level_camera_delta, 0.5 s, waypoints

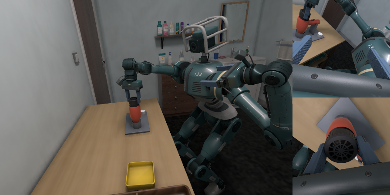R -102 339 795, 0 100 0, -89 0 45, 57. L 259 174 605, -56 18 81, 75 -30 59, 110. Base. Camera 530, -3 38 92, 100 9 0

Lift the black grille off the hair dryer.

R493466507499504501490 L462539502498499498458
